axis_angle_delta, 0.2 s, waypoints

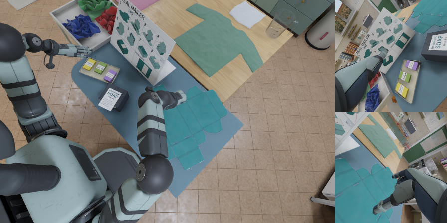R 562 20 1070, 0 0 -100, 100 0 0, 60, tips 13 -11 103, 13 88 104, 5 37 63, -8 34 57. L 307 471 1068, 0 0 -100, -100 0 0, 23, tips 47 -87 63, 22 -120 83, 4 -125 90, -14 -117 87. Base. Camera 310 -179 1814, 25 23 -94, 79 -61 6

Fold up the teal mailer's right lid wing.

right position: 1.1 -1.8 -1.3; rotation: -0.12 -0.33 0.94 3.2; gripper: 5.2; thumb: 0.0 0.6 0.1; index: 0.0 -0.6 0.1; middle: 0.0 0.0 0.0; ring: 0.0 0.0 0.0
left position: 1.5 -2.3 -0.4; rotation: -0.06 0.02 -1.00 1.5; gripper: 2.3; thumb: 0.0 0.0 0.0; index: 0.0 0.0 -0.1; middle: 0.0 -0.4 -0.5; ring: 0.0 -0.5 -0.5
base: 0.0 0.0 0.0
